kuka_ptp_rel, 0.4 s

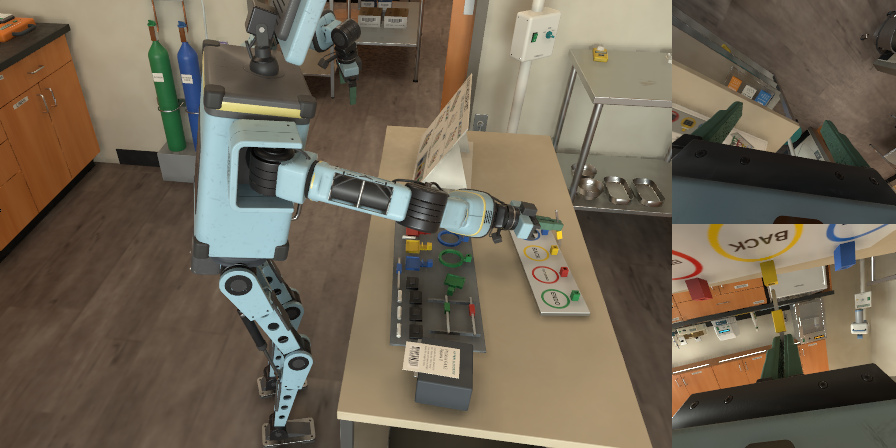R joints 93 27 -115 65 -7 -49 119, 752 -273 112, 96 -18 -20, 18 98 -2, 4. L joints 138 79 -113 130 91 -102 52, 336 401 246, 8 22 -97, -6 97 21, 110. Torso joints 498. Base. Camera -44 -1281 992, 16 78 -60, 98 -20 -1

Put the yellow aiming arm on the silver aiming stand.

R: PTP_REL {A1 -2.42, A2 -1.13, A3 0.59, A4 -2.75, A5 -2.21, A6 0.65, A7 1.62}
R: GRIP(0.0)
L: PTP_REL {A1 0.03, A2 0.05, A3 0.02, A4 0.05, A5 0.01, A6 -0.03, A7 0.01}
